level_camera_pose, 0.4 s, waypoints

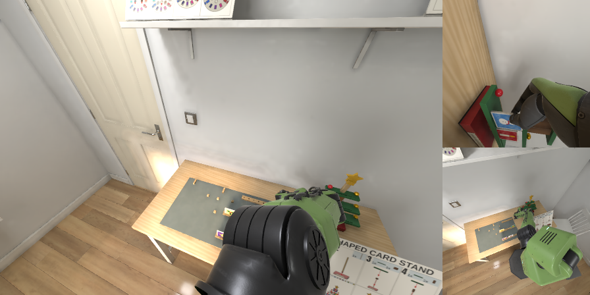R 486 752 448, 79 56 -24, 38 -15 91, 0, tips 15 37 124, 17 51 125, 6 45 62, -10 43 55. Base. Head -60 39. Camera 879, 0 63 78, 100 0 0
R622688362579556476538485591000t500500500i500500500m500500500r500500500 B500500500 E500500

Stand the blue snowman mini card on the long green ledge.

R622689362579557477537486592000t502510496i501492497r500499501
